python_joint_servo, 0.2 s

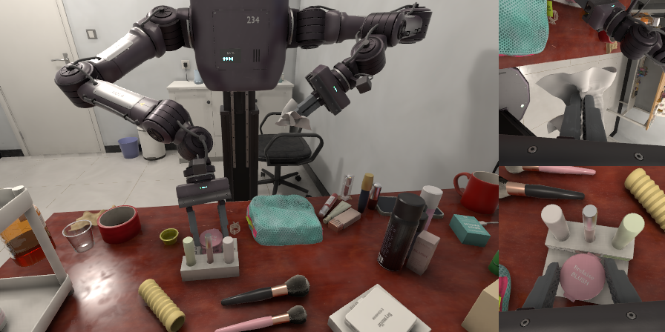R joints 55 43 -81 102 -41 -45 -74, 543 -99 50, 55 14 -82, 25 -97 0, 51. L joints 100 82 -104 132 -45 29 -30, 365 118 260, 0 -77 -64, 0 -64 77, 3. Torso joints 712. Base. Camera 960 -52 428, -89 8 -45, 9 100 -1
right.servo_j([0.961, 0.747, -1.414, 1.779, -0.717, -0.786, -1.283])
right.gripper.move(0.051)
left.servo_j([1.752, 1.429, -1.808, 2.300, -0.782, 0.503, -0.521])
left.gripper.move(0.003)
torso.move(0.712)
base.move(0.000, 0.000, 0.000)

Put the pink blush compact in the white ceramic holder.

right.servo_j([0.948, 0.738, -1.441, 1.751, -0.654, -0.781, -1.324])
right.gripper.move(0.041)
left.gripper.move(0.006)
